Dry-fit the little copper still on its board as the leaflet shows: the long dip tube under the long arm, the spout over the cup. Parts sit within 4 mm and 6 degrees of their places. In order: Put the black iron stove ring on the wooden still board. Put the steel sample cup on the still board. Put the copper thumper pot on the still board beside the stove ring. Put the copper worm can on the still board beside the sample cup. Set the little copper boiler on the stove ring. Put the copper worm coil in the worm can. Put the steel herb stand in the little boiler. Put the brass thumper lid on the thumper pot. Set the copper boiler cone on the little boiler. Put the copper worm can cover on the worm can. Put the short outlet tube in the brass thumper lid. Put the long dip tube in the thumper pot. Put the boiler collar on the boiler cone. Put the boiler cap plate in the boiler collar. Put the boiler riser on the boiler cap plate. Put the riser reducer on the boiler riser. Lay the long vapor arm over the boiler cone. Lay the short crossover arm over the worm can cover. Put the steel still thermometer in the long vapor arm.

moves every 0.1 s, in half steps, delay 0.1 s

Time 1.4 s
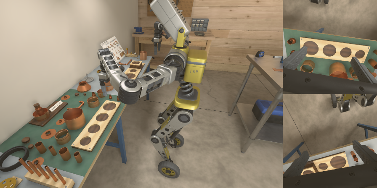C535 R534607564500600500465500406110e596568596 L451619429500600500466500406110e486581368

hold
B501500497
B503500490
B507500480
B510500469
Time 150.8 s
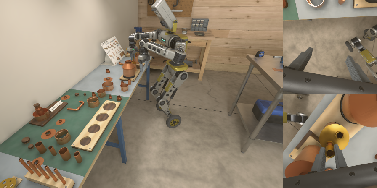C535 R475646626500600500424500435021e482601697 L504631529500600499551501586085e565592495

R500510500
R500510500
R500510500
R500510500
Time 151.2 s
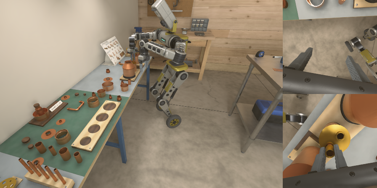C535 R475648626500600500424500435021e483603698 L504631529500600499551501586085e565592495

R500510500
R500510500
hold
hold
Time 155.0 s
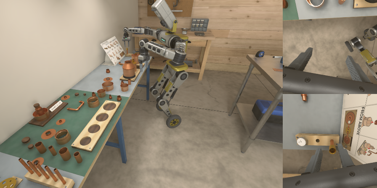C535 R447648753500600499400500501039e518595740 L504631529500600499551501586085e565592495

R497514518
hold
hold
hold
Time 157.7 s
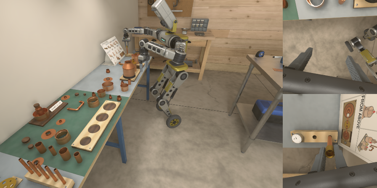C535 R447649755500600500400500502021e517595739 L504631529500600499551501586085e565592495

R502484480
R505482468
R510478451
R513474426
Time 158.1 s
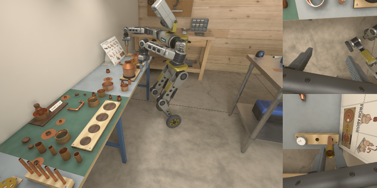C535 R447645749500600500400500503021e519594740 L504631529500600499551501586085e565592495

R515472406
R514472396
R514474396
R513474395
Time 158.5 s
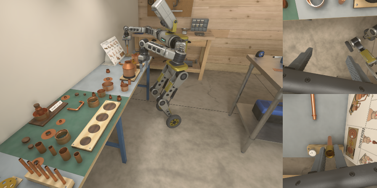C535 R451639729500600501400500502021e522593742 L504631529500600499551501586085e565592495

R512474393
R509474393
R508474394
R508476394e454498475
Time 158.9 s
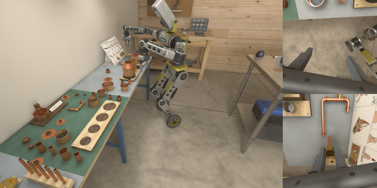C535 R454633702500600501400500502021e514594738 L504631529500600499551501586085e565592495

R508476394e448494467
R508476394e446496461
R506476393e444498455
R508476391
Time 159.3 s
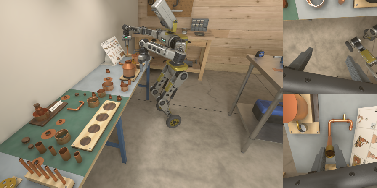C535 R455628682500600501400500502021e506593732 L504631529500600499551501586085e565592495

R509480393e445488444 Le499500498
R512482393
R512482393e454466439 Le499500498
R515486394e459458436
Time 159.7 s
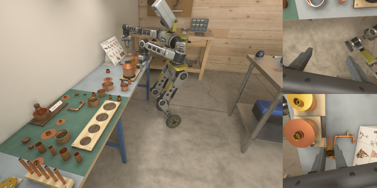C535 R458624658500600501400500502021e493591719 L504631529500600499551501586085e565592495

R520488394e464460432
R529496395e467474429
R534502399e469488425
R541510404e474494429
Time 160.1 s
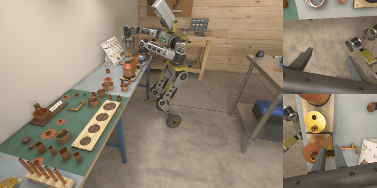C535 R463622635500600501400500503021e485583704 L504631529500600499551501586085e565592495

R543516412
R537520434
R526520459
R513512482
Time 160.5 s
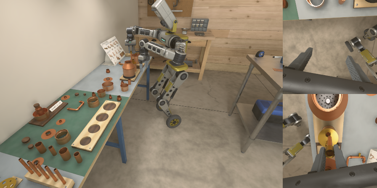C535 R472626617500600501400500503021e480583688 L504631529500600499551501586085e565592495

hold
R500500500
hold
hold
R497500500
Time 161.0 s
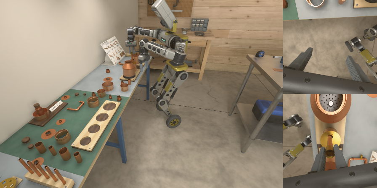C535 R473627617500600500400500503021e480583687 L504631529500600499551500586085e565592495

R494502499
R496506501
R498508501
R500508500
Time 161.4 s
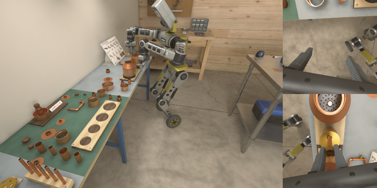C535 R472628617500600501400500502021e480584687 L504631529500600499551501586085e565592495

R500508500
hold
hold
hold
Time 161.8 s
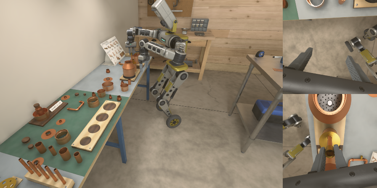C535 R472629617500600501400500502021e480585688 L504631529500600499551501586085e565592495

R500526500
R500552500
R500566500
R499564498
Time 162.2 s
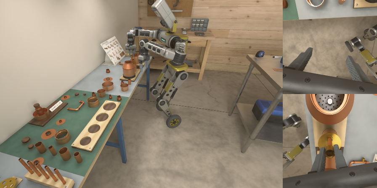C535 R472637617500600501400500502021e479587688 L504631529500600499551501586085e565592495

R500556500
R500544500
R500534500
R500524500
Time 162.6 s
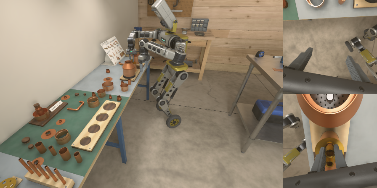C535 R472648617500600500400500502021e479594688 L504631529500600499551501586085e565592495

R500512500
hold
hold
R500502500500500500511
hold
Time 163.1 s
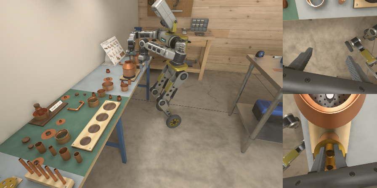C535 R472651617500600500400500502021e479595688 L504631529500600499551501586085e565592495

hold
hold
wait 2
R500478500 L474516500
R500458503 L448534498500498500503
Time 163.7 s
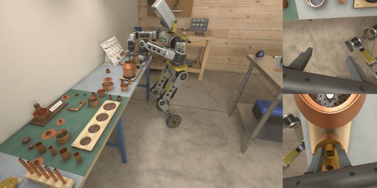C535 R472651617500600500400500502032e479595688 L504631529500600499551501586085e565592495

R496456511 L428548496
R491464527 L418554496
R487466551 L412554499501500502500
R483466575 L412556499501500502504
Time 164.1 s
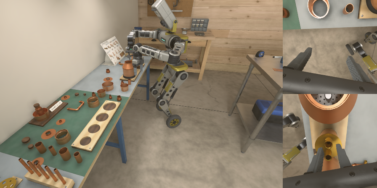C535 R471641621500600500400500502032e481591694 L487642528501600500550500587088e550597500

R483470588 L412556499
R487480592 L415558499
R489490596500500500500e542496582 L420562500
R491496594e547496578 L432564501
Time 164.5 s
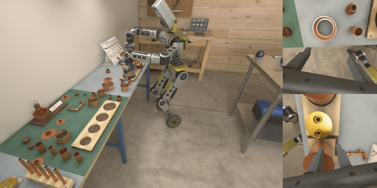C535 R467636640500600500400500502032e488589712 L468655528500600501550499587092e536602511

R493498590 L450556499
R493500585 L469542499
R496498565 L484520500
R498498545 L494506499
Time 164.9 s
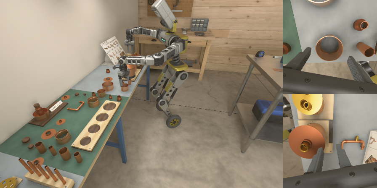C535 R466635658500600500400500502032e496589723 L459665528500600500550499587092e530605517

R497500522
R498500507500500500500
hold
hold
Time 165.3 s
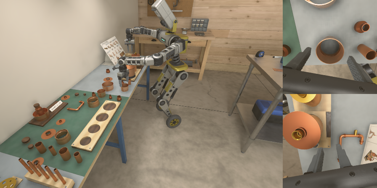C535 R465635664500600500400500502032e500590727 L458666528500600500550500587092e530605517

L500520500
L498540501
L498542501
L498530501
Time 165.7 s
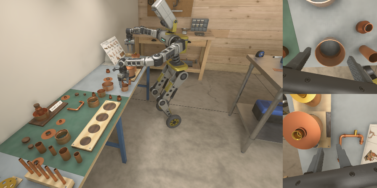C535 R465635664500600500400500502032e500590727 L458670528500600500550500587092e529607518

L501516502
hold
hold
hold
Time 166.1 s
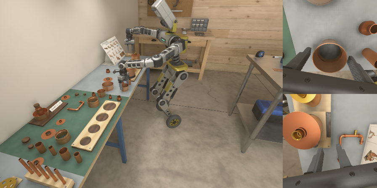C535 R465635664500600500400500502032e500590727 L458675528500600500550500587092e529609519

L498500501499500498469
hold
hold
hold
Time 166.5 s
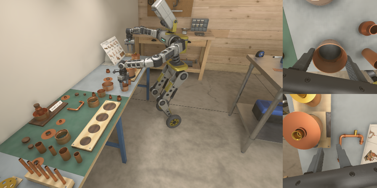C535 R465635664500600500400500502032e500590727 L458675528500600500550500587075e529609519

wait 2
L500480503
L500460510
L500438528
L501424546
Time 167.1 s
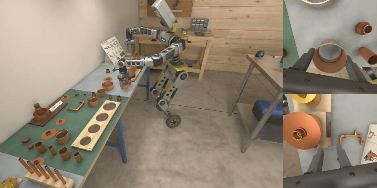C535 R465635664500600500400500502032e500590727 L458669530500600500550500587075e529607519

L502414554
L503414559502502499500
L506414559
L507414561
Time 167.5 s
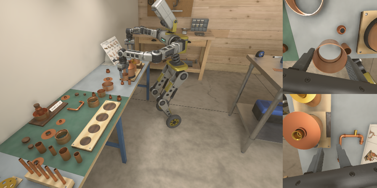C535 R465635664500600500400500502032e500590727 L459651542501600500551500586075e527600519

L507416563
L508420565500502500500
L511426571
L511434578
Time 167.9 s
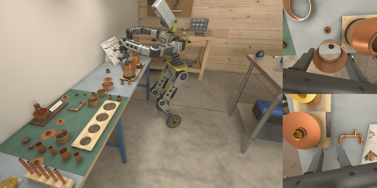C535 R465635664500600500400500502032e500590727 L461631558500600500551500586075e522590524

L511450588e482458535
L511470594e481458541
L511492594501502502500
L510510589
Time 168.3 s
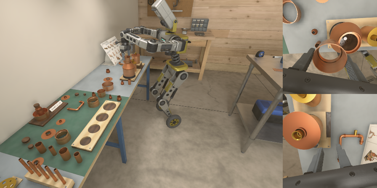C535 R465635664500600500400500502032e500590727 L463623575500600500551500586075e519584531

L508518568
L505522545
L502514522
hold
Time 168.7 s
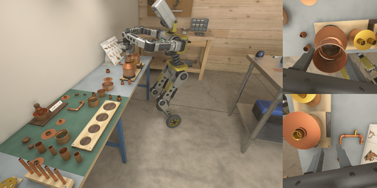C535 R465635664500600500400500502032e500590726 L464627589500600500552500585075e515585538

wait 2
L500504500
L500508500
L500510500
L500510500
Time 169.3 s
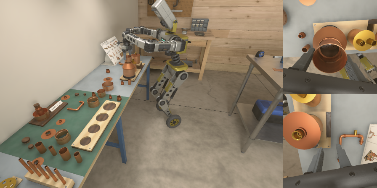C535 R465635664500600500400500502032e500590727 L464629589500600501552500585075e515586539

L500508500
L500508500
L502510499
L500508500
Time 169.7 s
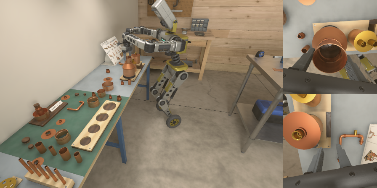C535 R465635664500600500400500502032e500590727 L464631589500600500552500585075e515587538

L500504500
hold
hold
L500502500500500500511
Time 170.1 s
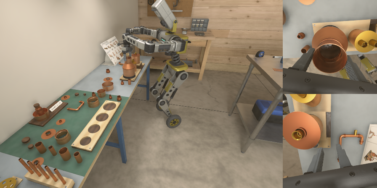C535 R465635664500600500400500502032e500590727 L464632589500600500552500585075e515587538

hold
hold
hold
hold
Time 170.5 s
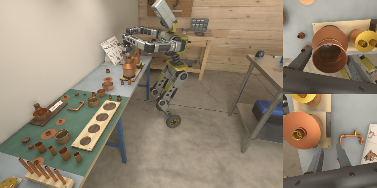C535 R465635664500600500400500502032e500590727 L464632589500600500552500585086e515587538

hold
R495498522 L500476500
R488498543500502500500 L502456496
R479496557500504500500 L512452480
R473494560500504500500 L526462456
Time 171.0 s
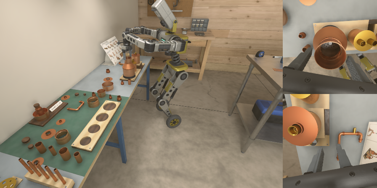C535 R464635668500600500400500503032e502590729 L464627589500600500552500585086e515585538

R478492546 L542470431e536476436
R485492532 L552476415e552472420
R491494517 L557488408
L559498407
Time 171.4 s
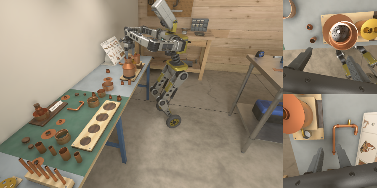C535 R459633679500600500400500505032e506590732 L474620572499600500552500585086e527580520

R500500500 L559506407500500497500
L559510407
L562514407
L563514409
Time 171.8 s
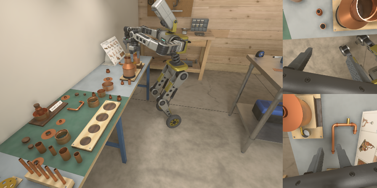C535 R459633679500600500400500505032e506590732 L488621552500600501552499585086e544583505

L560514411
L555512418
L546510435
L533506455
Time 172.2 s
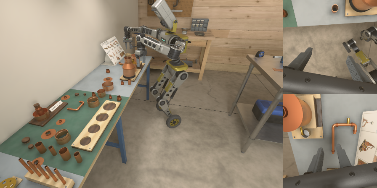C535 R459633679500600500400500505032e506590732 L501624533500600501552499585086e562587496

L515502478
hold
L500500500
L500500500
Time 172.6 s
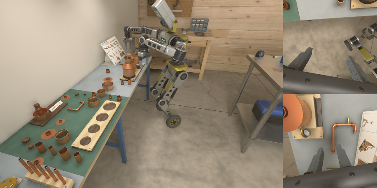C535 R459633679500600500400500505032e506590732 L504625529500600501552499585086e565587495

B499500501
B491500509
B477500523
R503498498 L504498499 B462499538
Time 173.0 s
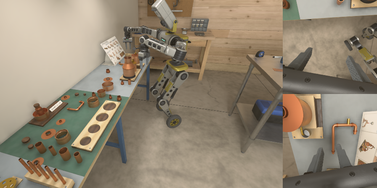C535 R460633678500600500400500503032e507590731 L507625528501600500550499586086e573587496

B451498549
B447497553
L503500500 B450497550
L500500500500498500500 B460498541
